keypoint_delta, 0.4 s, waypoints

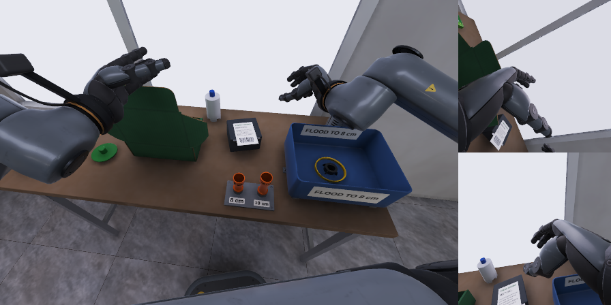R 166 288 457, -53 66 54, 51 -26 82, 48, tips 17 15 123, 26 79 124, 6 79 124, -13 40 66. L -146 164 352, 77 -14 62, 58 -26 -78, 96, tips 17 13 122, 29 -106 123, 6 -107 125, -18 -107 121. Base. Camera 570, 0 78 62, 100 0 0

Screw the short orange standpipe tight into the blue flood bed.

R407526481571559437530555462t499498500i500502500m500503500r500500502 L500500500500500499501499499 B500500500
